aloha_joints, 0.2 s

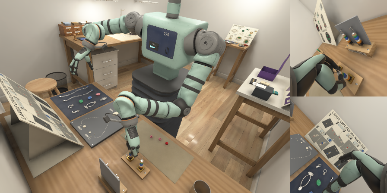R joints 43 66 -37 136 80 -108 103, 413 -218 219, 0 0 -100, 100 0 0, 81, tips 13 -10 103, 18 89 104, 3 90 105. L joints 27 6 -16 94 35 -150 146, 470 227 55, 0 0 -100, -26 -96 0, 3, tips 15 -27 90, 15 -47 92, 6 -37 54. Torso joints 302. Base. Camera 727 472 582, -63 -52 -57, -69 72 10
[0.465, 0.108, -0.280, 1.633, 0.611, -2.615, 2.552, 0.04, 0.015, -0.027, 0.090, 0.015, -0.047, 0.092, 0.006, -0.037, 0.054, 0.745, 1.158, -0.649, 2.381, 1.389, -1.877, 1.791, 1.00, 0.013, -0.010, 0.103, 0.018, 0.089, 0.104, 0.003, 0.090, 0.105, 0.302, 0.000, 0.000, 0.000]

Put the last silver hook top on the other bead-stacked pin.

[0.451, 0.222, -0.374, 1.699, 0.671, -2.514, 2.435, 0.00, 0.015, -0.030, 0.088, 0.016, -0.044, 0.089, 0.006, -0.038, 0.054, 0.746, 1.157, -0.650, 2.381, 1.389, -1.879, 1.792, 1.00, 0.013, -0.010, 0.103, 0.018, 0.089, 0.104, 0.003, 0.090, 0.105, 0.302, 0.000, 0.000, 0.000]
